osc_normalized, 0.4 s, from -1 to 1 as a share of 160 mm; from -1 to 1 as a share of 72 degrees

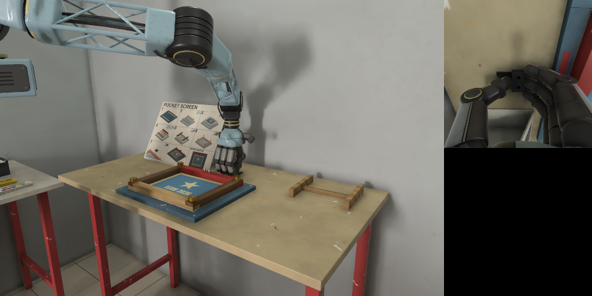R 819 108 24, -1 -1 -100, -94 -34 1, 23, tips 0 -23 175, 30 21 177, 0 23 178, -30 21 177. Camera 168 -948 433, 48 84 -25, 86 -50 -2

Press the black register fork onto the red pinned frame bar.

[-0.006, 0.000, 0.149, 0.000, 0.000, 0.000, 0.90, 0.000, 0.000, 0.000, 0.000, 0.000, 0.000, 0.000, 0.000, 0.000, 0.000, 0.000, 0.000]
